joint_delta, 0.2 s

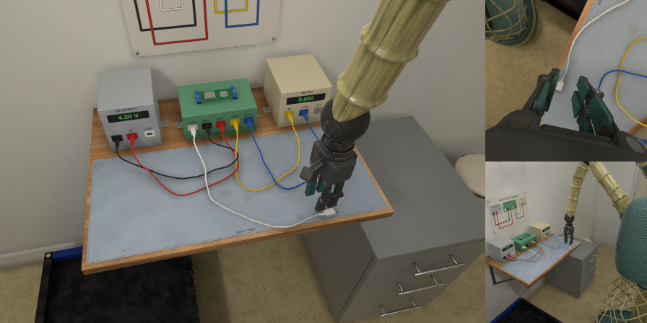R joints 145 19 -17 131 -26 -10 114, 505 -416 84, 1 0 -100, 92 -39 0, 34. Torso joints 678. Camera 289 66 755, 46 -48 -75, -71 -70 1

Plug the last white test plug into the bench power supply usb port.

R500497488514514512512500
